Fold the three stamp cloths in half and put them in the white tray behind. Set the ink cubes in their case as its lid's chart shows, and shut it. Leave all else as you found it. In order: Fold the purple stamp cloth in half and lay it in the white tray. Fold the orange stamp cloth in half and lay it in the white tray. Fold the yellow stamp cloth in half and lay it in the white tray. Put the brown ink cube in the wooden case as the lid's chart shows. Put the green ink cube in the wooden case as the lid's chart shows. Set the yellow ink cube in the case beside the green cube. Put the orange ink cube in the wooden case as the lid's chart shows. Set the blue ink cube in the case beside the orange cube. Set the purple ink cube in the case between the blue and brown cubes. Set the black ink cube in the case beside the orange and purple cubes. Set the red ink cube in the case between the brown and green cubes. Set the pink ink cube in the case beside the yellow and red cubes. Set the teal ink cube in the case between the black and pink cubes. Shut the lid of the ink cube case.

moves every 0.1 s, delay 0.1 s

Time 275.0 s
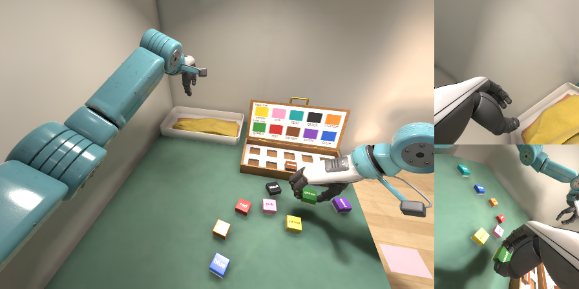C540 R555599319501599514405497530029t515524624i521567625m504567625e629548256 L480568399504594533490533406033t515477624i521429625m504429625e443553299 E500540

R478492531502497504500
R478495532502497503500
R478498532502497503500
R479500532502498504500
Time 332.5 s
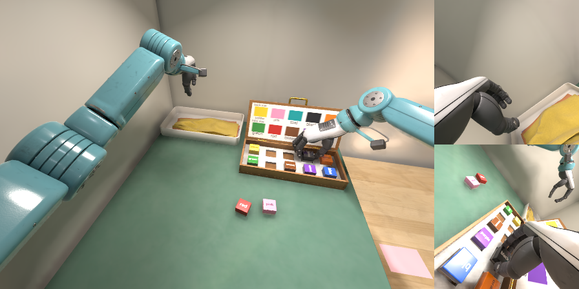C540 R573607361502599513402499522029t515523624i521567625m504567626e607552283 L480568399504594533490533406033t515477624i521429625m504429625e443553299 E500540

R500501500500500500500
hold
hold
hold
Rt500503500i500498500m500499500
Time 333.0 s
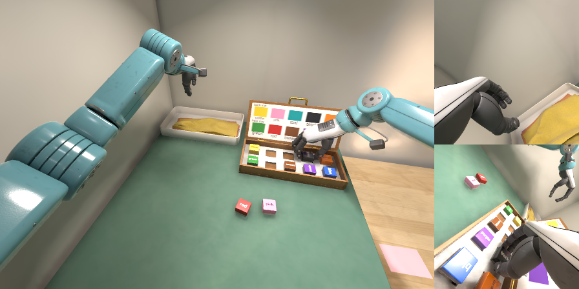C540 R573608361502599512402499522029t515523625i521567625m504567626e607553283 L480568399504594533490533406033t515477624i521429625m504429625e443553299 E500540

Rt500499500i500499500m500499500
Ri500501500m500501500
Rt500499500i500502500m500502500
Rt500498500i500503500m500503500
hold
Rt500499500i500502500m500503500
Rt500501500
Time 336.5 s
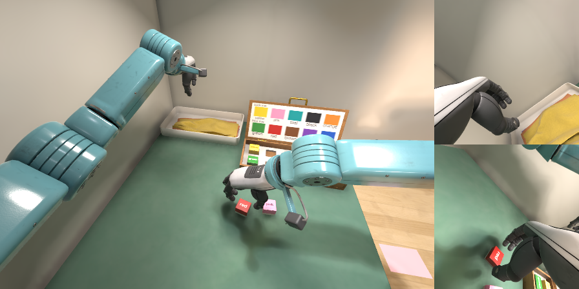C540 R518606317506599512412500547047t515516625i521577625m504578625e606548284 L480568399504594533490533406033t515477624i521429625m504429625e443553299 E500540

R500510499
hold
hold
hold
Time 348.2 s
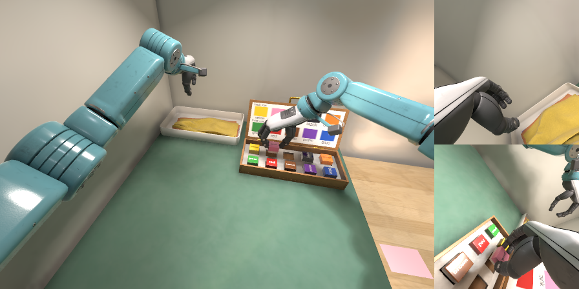C540 R546600365502599516401499517028t515525624i521569625m504568625e596548290 L480567399504594533490533406033t515477624i521429625m504429625e443553299 E500540

R501508504500500500500
R501503502
hold
hold
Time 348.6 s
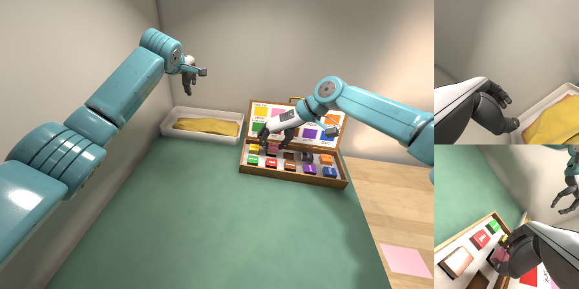C540 R546602366502599516401499517028t515525624i521569625m504568625e594550292 L480567399504594533490533406033t515477624i521429625m504429625e443553299 E500540

R499503500
R499506501
R499507501
R500505500
R500503500
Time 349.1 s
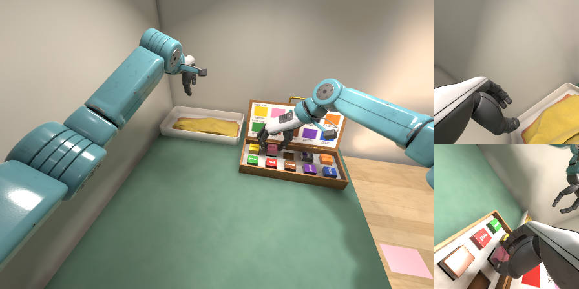C540 R546604367502599516401499517028t515525624i521569625m504568625e593551292 L480567399504594533490533406033t515477624i521429625m504429625e443553299 E500540

hold
R500501500
hold
hold
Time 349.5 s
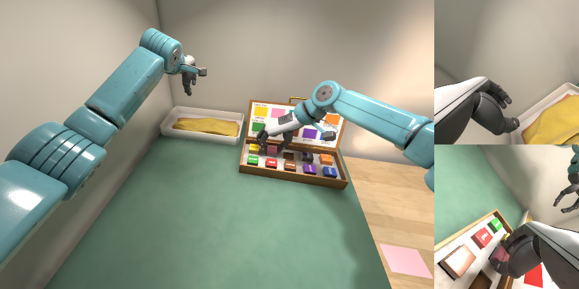C540 R546605367502599516401499517028t515525624i521569625m504568625e593552292 L480567399504594533490533406033t515477624i521429625m504429625e443553299 E500540

hold
Rt500503500i500499500m500499500
Rt500499500i500499500m500499500
Ri500501500m500501500
Rt500499500i500502500m500502500
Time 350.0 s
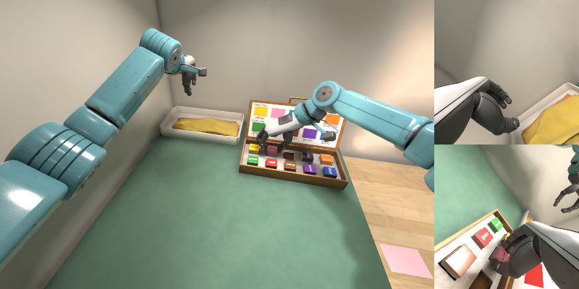C540 R546605367502599516401499517030t515524625i521569625m504568625e593552292 L480567399504594533490533406033t515477624i521429625m504429625e443553299 E500540

Rt500498500i500503500m500503500
hold
Ri500501500m500502500
hold
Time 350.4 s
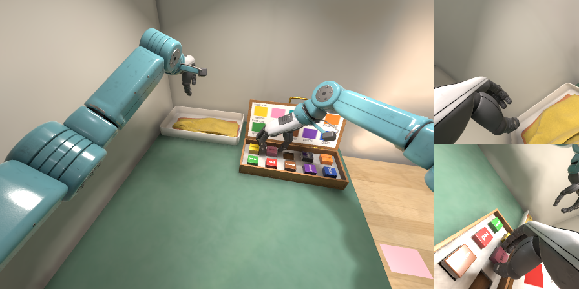C540 R546605367502599516401499517035t515522625i521572625m504572626e593552292 L480567399504594533490533406033t515477624i521429625m504429625e443553299 E500540

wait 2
R500496500
R499492499e502492500
R497488494500497500500
R494487486499494499500t500498500i500502501m500502500
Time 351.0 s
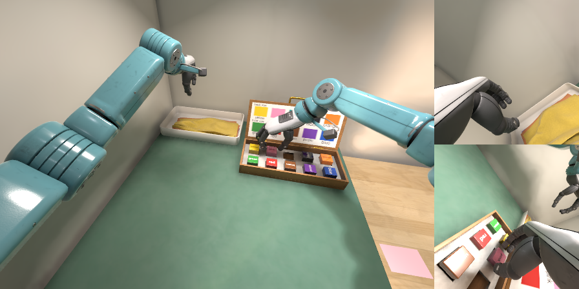C540 R546603366502599516401499517036t515522625i521572625m504572626e593551292 L480567399504594533490533406033t515477624i521429625m504429625e443553299 E500540

R489489476499491499500t500494500i500506501m500506500
R485492468499488499500i500505500
R484495465498486499500
R483497464498485499500
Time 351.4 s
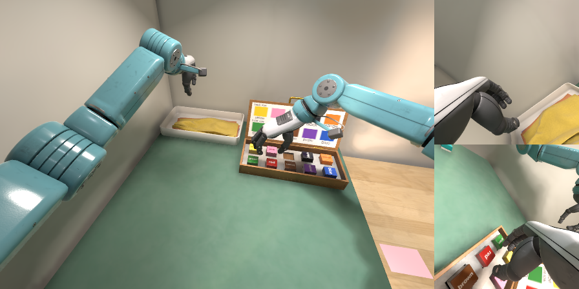C540 R541599355501599515400501502046t515517625i521577626m504577626e598548290 L480567399504594533490533406033t515477624i521429625m504429625e443553299 E500540

R483498464498485500500e507497496
R483498464498485500500
R483498464498486499500
R482499464498486499500
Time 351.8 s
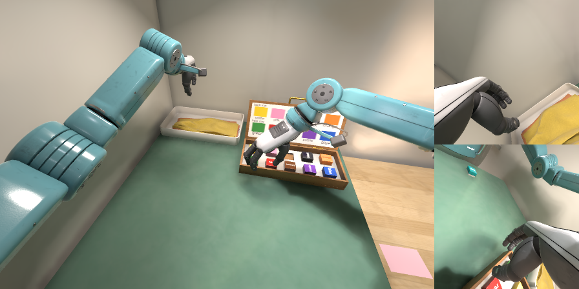C540 R533598340499599513402502480047t515516625i521577625m504578626e601547288 L480568399504594533490533406033t515477624i521429625m504429625e443553299 E500540

R483499464498486499500
R483499464498485499500
R483499464498485499500e497498502
R483500464498486499500e496497503
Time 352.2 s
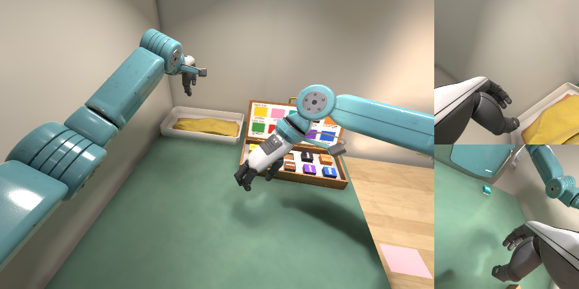C540 R526598325499599511409503460047t515516625i521577625m504578626e602548287 L480568399504594533490533406033t515477624i521429625m504429625e443553299 E500540

R483500464498486499500e494499504
R483501464498485500500e492501505
R483503465498485500500
R483504465498486499500
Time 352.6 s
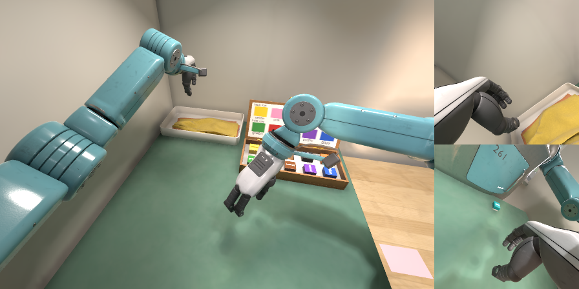C540 R519598309498600508419503441047t515516625i521577625m504578626e600547289 L480567399504594533490533406033t515477624i521429625m504429625e443553299 E500540

R483506464498486499500
R483507464498486499500
R483507465498486499500
R482507465498486499500e481503508
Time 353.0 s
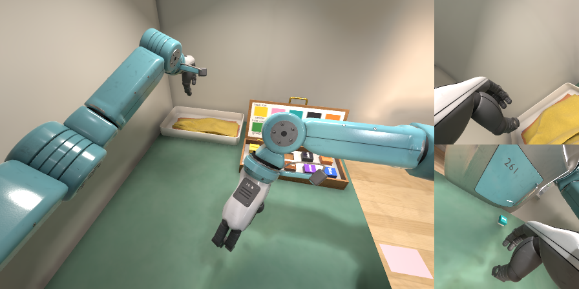C540 R511600294498600505433503426047t515516625i521577625m504578626e594549291 L480567399504594533490533406033t515477624i521429625m504429625e443553299 E500540

R482507465498486499500e479503508
R483506464498486499500e476503508
R483506464498486499500e474504508
R483504465499486499500
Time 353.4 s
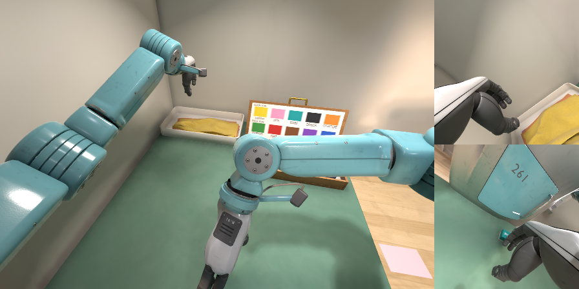C540 R504603279499600502450502413047t515516625i521577625m504578626e585551295 L480568399504594533490533406033t515477624i521429625m504429625e443553299 E500540

R483504466499486499500
R485505468498487500500
R489510477498491500500
R494515487499495500500
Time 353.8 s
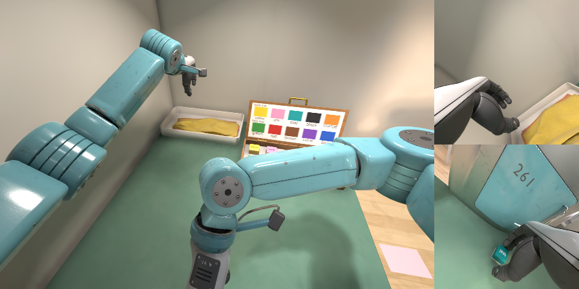C540 R497606265500600500468500405047t515516625i521577625m504578626e573553298 L480568399504594533490533406033t515477624i521429625m504429625e443553299 E500540

R498513495500498500500
R499508499
R500504501
hold
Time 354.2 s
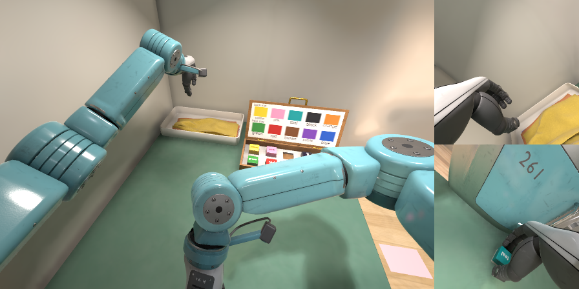C540 R496610263500600500471500404047t515516625i521577625m504578626e569557298 L480568399504594533490533406033t515477624i521429625m504429625e443553299 E500540

hold
R500500500t500505500i500497500m500497500
Rt500507500i500495500m500494500
Ri500495500
Rt500505500i500495500m500494500
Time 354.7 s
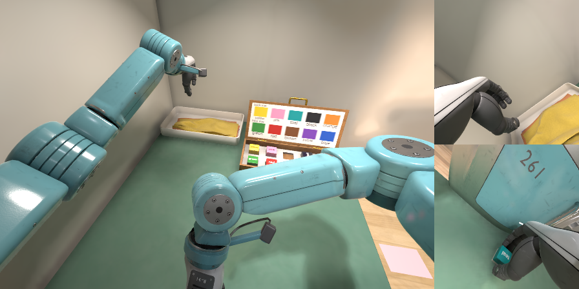C540 R496611263500600500471500404041t515520625i521575625m504575626e570557298 L480568399504594533490533406033t515477624i521429625m504429625e443553299 E500540

Rt500504500i500495500m500494500
Rt500504500i500495500m500494500
Rt500505500i500495500m500494500
Rt500503499i500499499m500499499
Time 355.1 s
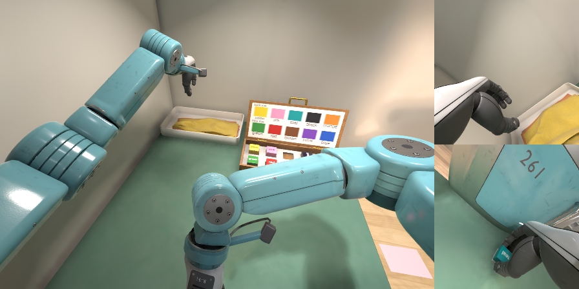C540 R496610263500600500471500404030t515524625i521569625m504569626e570557298 L480568399504594533490533406033t515477624i521429625m504429625e443553299 E500540

Rt500508498i499497499m500498499
Rt501513497i499494498m500496498
Rt501514496i499492498m500495498
Rt501513497i500491498m501494498
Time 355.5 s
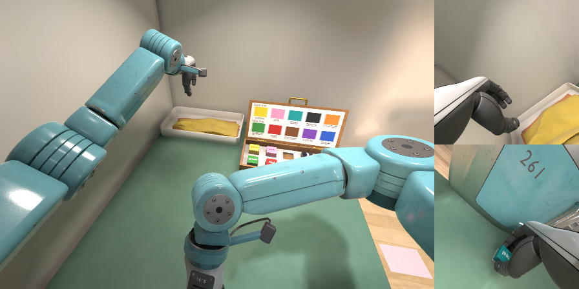C540 R496610263500600500471500404028t515525624i521568625m504568626e569557298 L480568399504594533490533406033t515477624i521429625m504429625e443553299 E500540

hold
hold
R500497500m500494498
R501494501
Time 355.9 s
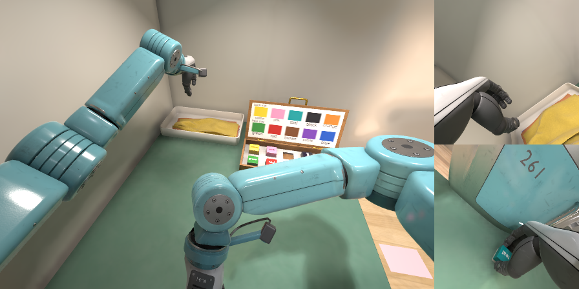C540 R496610263500600500471500404027t515526624i521568625m504568625e570557298 L480568399504594533490533406033t515477624i521429625m504429625e443553299 E500540

R503491505500502500500
R505490510500504500500e510490501
R510490516500506500500
R514491521500509500500
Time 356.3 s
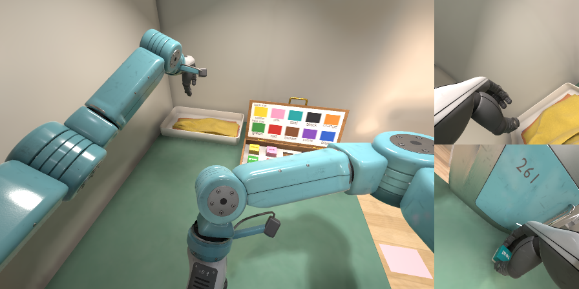C540 R497607265500600500468500405027t515526624i521568625m504568625e572554298 L480568399504594533490533406033t515477624i521429625m504429625e443553299 E500540

R517492526500511500500
R519494529500513500500
R520495531500513500500
R520495531500513500500
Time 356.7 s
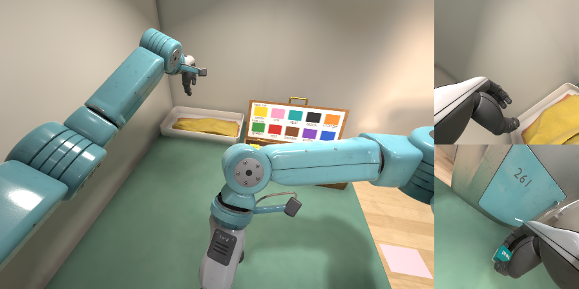C540 R504604275500600500454500411027t515526624i521568625m504568625e583552296 L480567399504594533490533406033t515477624i521429625m504429625e443553299 E500540

R519496532500513500500e524494491
R519496532500513500500e522493491
R520496531500513499500e519494492
R520496531500513499500e517496492
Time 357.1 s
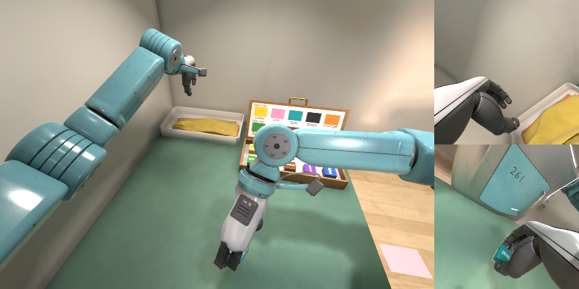C540 R513602289499600500437499422027t515526624i521568625m504568625e593550292 L480568399504594533490533406033t515477624i521429625m504429625e443553299 E500540

R520496532500513500500e515497492
R519495532501513500500
R519495531501513500500
R519495531500513500500
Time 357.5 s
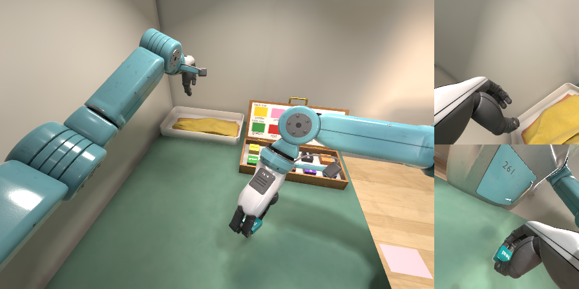C540 R521600302500600500424500435027t515526624i521568625m504568625e600549288 L480567399504594533490533406033t515477624i521429625m504429625e443553299 E500540

R520496531500513500500
R520496531500513499500
R520496532500513499500e505495497
R520496532500513500500e504495498
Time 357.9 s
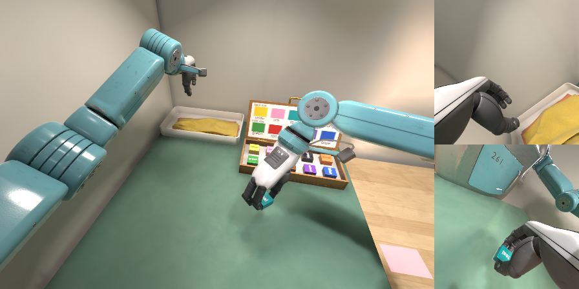C540 R530598315500600500413500451027t515526624i521568625m504568625e604548286 L480568399504594533490533406033t515477624i521429625m504429625e443553299 E500540

R520497532501513500500e503497498
R520498531501513500500e501498499
R519500531501513500500e499498501
R519501531500513500500
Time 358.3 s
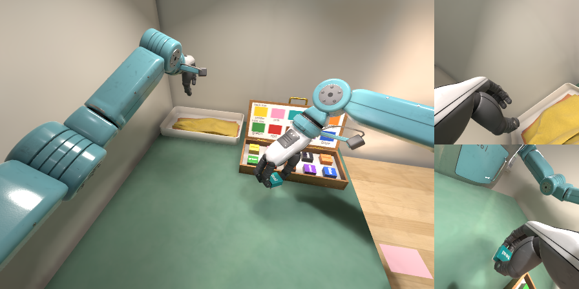C540 R538597329500600500405500469027t515526624i521568625m504568625e605547285 L480568399504594533490533406033t515477624i521429625m504429625e443553299 E500540

R520501532500513500500
R520500532501513500500
R519501531501513499500
R519501531500513499500
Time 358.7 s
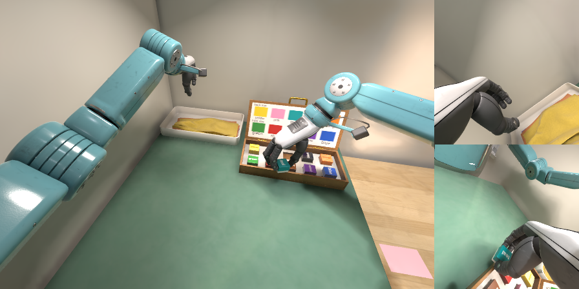C540 R547597342499600500401499488027t515526624i521568625m504568625e603547286 L480568399504594533490533406033t515477624i521429625m504429625e443553299 E500540

R520502532500513500500
R519503531501513500500
R517505527501511500500
R514508522501509500500
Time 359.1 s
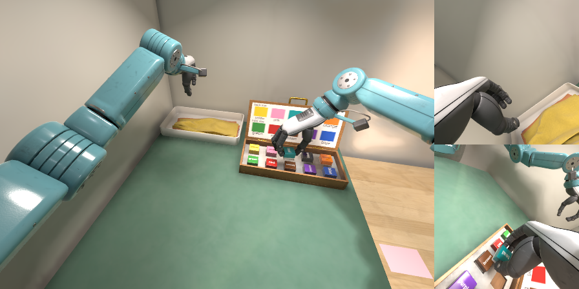C540 R555598356499600500400499507027t515526624i521568625m504568625e598548290 L480568399504594533490533406033t515477624i521429625m504429625e443553299 E500540

R510510516500507499500
R507510511500505499500
R504507507
R502504504501502500500
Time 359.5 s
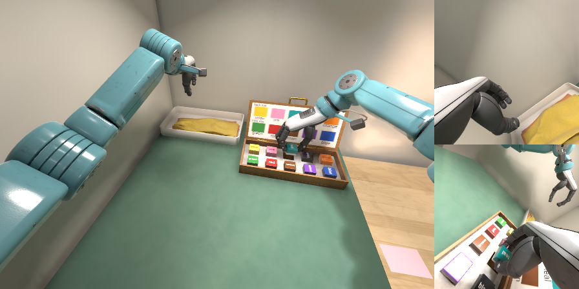C540 R560602363500600500402500518027t515526624i521568625m504568625e592549292 L480568399504594533490533406033t515477624i521429625m504429625e443553299 E500540

R501502502
hold
hold
hold
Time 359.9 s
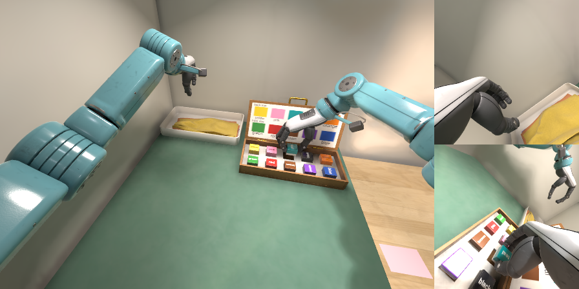C540 R560603364500600501402500519027t515526624i521568625m504568625e591550293 L480568399504594533490533406033t515477624i521429625m504429625e443553299 E500540

hold
R499502500499500500500
R498505499
R498507499499501501500
R499508500
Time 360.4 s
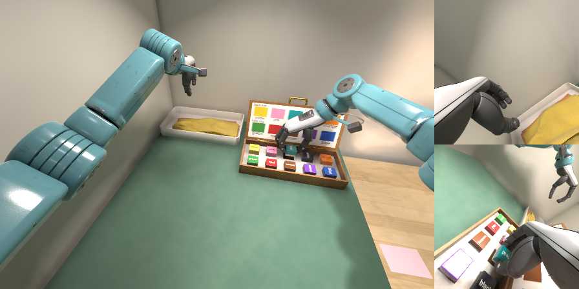C540 R560604364500600500402500519027t515526624i521568625m504568625e591550293 L480568399504594533490533406033t515477624i521429625m504429625e443553299 E500540

R500507500
R500505500
R500503500
R500502500
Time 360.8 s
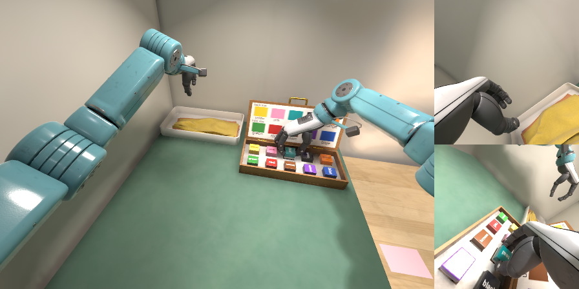C540 R560607364499600499402499520027t515526624i521568625m504568625e590552293 L480568399504594533490533406033t515477624i521429625m504429625e443553299 E500540

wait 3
Rt500507498i500496499m500497499
Rt500501500i500499500m500499500
Rt500499500i500501500m500501500
Rt500499500i500502500m500502500
Rt500498500i500503500m500503500
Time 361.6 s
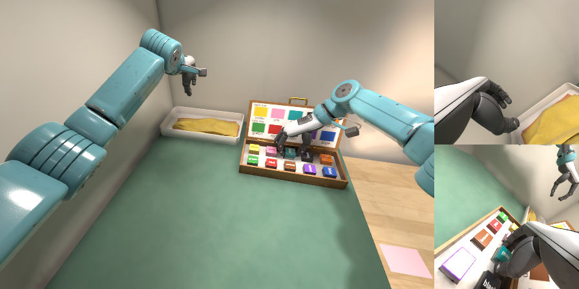C540 R560607364499600499402499520030t515524625i521569625m504569626e590552293 L480568399504594533490533406033t515477624i521429625m504429625e443553299 E500540

hold
Ri500501500m500503500
hold
Ri500499500
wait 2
R500497500
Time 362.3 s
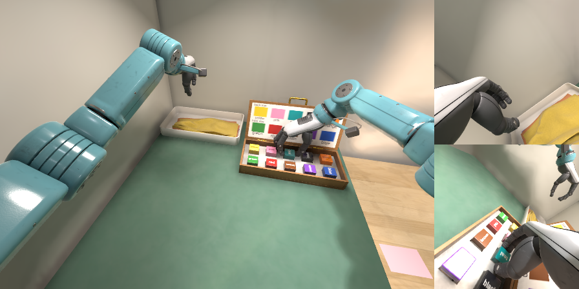C540 R560607364499600499402499520034t515522625i521571625m504571625e590552293 L480568399504594533490533406033t515477624i521429625m504429625e443553299 E500540

R500492500
R500485499500502500500e508489498
R499480498500504500500i500501500e515486493
R499477496501509501500
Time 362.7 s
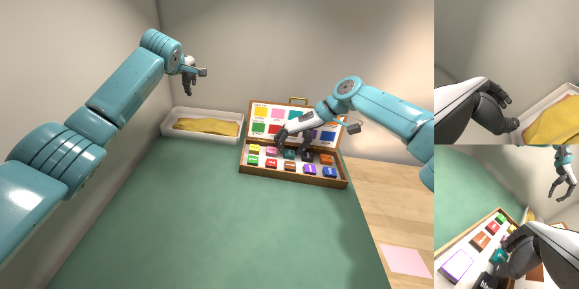C540 R560604364499600499402499521034t515522625i521570625m504572625e592550292 L480568399504594533490533406033t515477624i521429625m504429625e443553299 E500540

R500478495501514502500t500502500i500499500m500497500
R500478496502516502500t500504500i500498500m500499500
R500479497502516502500t500502500m500498500
R499479499502517503500
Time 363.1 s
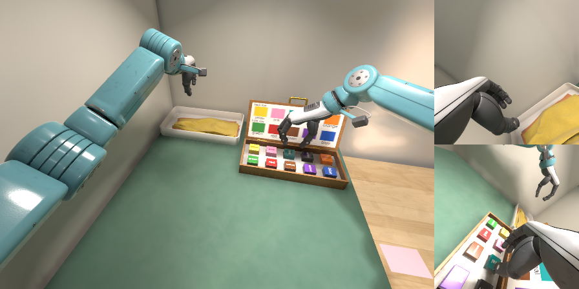C540 R559594362498600501408497538032t515524625i521570625m504571625e603545287 L480567399504594533490533406033t515477624i521429625m504429625e443553299 E500540

R500481500501517503500
R501482501501517503500
R501483502501517502500e510486491
R501484502502517502500e508484493
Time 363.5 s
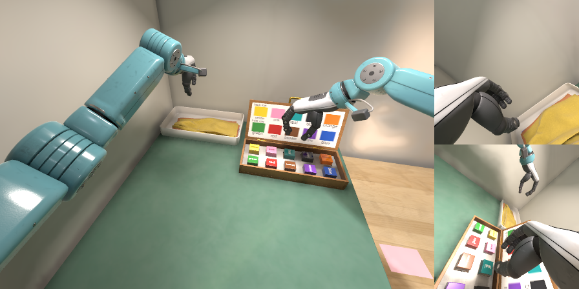C540 R559587362495600504418494557030t515525625i521569625m504570625e610541282 L480567399504594533490533406033t515477624i521429625m504429625e443553299 E500540

R501484503502517502500
R500485503502517502500
R501486503501517502500
R501485504501517502500
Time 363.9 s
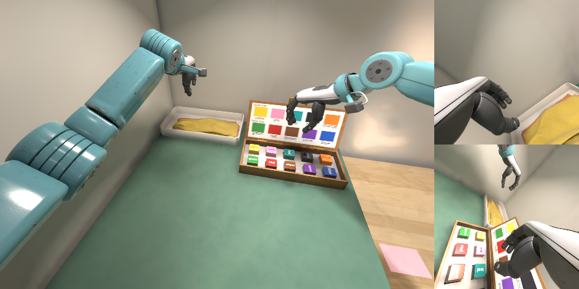C540 R560579364494599509438489577030t515525625i521569625m504570625e613535279 L480568399504594533490533406033t515477624i521429625m504429625e443553299 E500540

R501484504502517502500
R501483505502517501500
R501483506502517501500
R501482508502517501500
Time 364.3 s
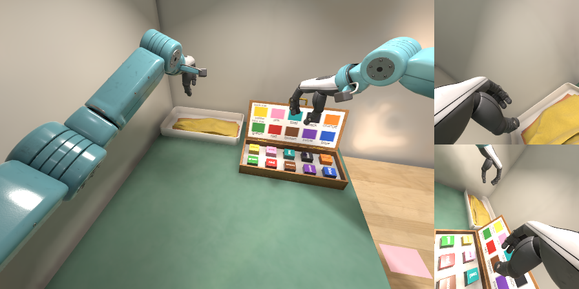C540 R560573365494599513459486590030t515524625i521569625m504570625e613530277 L480568399504594533490533406033t515477624i521429625m504429625e443553299 E500540

R501483510502517500500
R502485511502517500500e489486507
R502488513502517500500
R503491514502517500500
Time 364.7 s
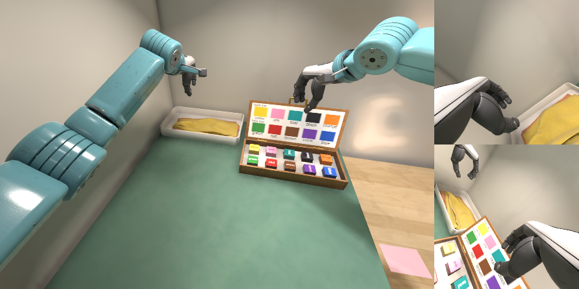C540 R561566369497599517482483597030t515524625i521569625m504570625e610525279 L480568399504594533490533406033t515477624i521429625m504429625e443553299 E500540

R503495516502517500500
R503500520502516500500
R504505524502515500500
R504507524501512500500
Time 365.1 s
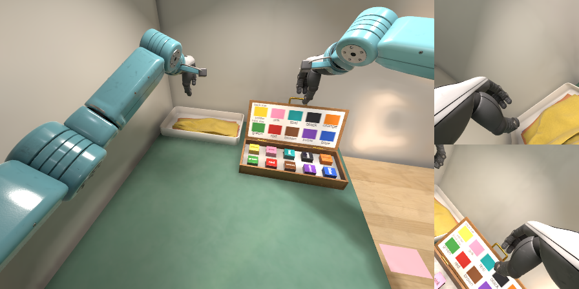C540 R562563377501598519507481598030t515524625i521569625m504570625e603523284 L480568399504594533490533406033t515477624i521429625m504429625e443553299 E500540

R504506520501509500500
R503504514501506499500
R502503508501504499500
hold
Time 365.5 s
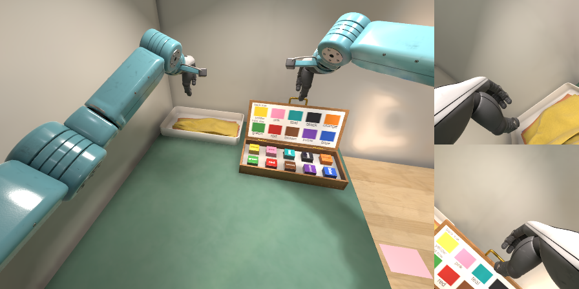C540 R564566385504598520521479596030t515524625i521569625m504570625e595525289 L480568399504594533490533406033t515477624i521429625m504429625e443553299 E500540

hold
R500500500
hold
hold
R500505501
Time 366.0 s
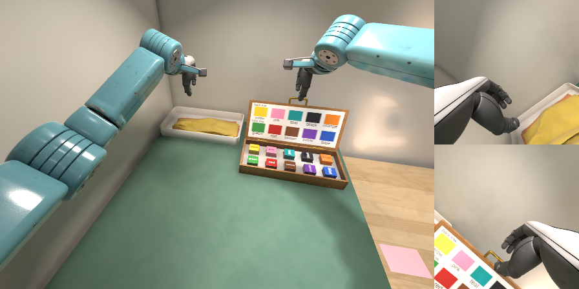C540 R565566386505598521522479595030t515524625i521569625m504570625e594525289 L480568399504594533490533406033t515477624i521429625m504429625e443553299 E500540

R500510501e499501501
R500513501
R500513501
R500512501
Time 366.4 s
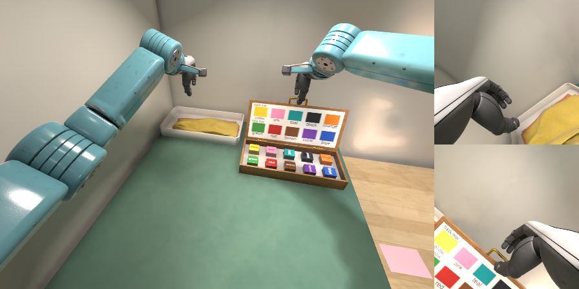C540 R564570386505598521522479595030t515524625i521569625m504570625e594526290 L480568399504594533490533406033t515477624i521429625m504429625e443553299 E500540

R500510501
R500506498
R499503495
R499501493
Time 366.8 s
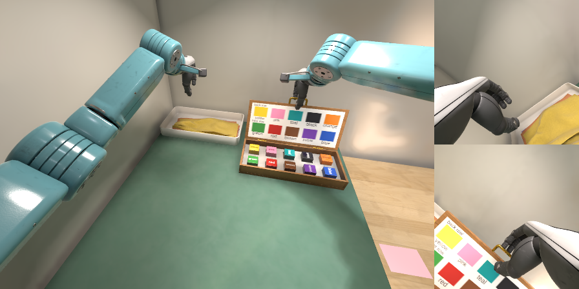C540 R564574386505598521522479595030t515524625i521569625m504570625e595528290 L480568399504594533490533406033t515477624i521429625m504429625e443553299 E500540

R498500492
R498498490501500500500
R497496489503500500500
R497496487503500500500
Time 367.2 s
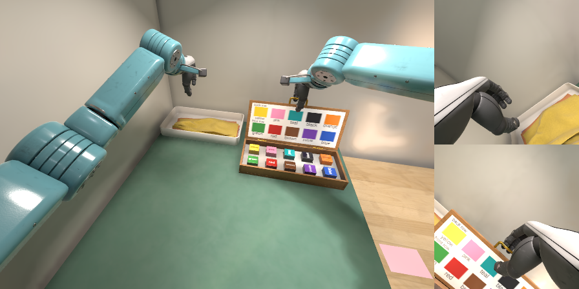C540 R564573382505597522522477595030t515524625i521569625m504570625e597527288 L480568399504594533490533406033t515477624i521429625m504429625e443553299 E500540

R497496486503500499500
R497497485503500499500e509494493
R497498485
R497499487502500500500
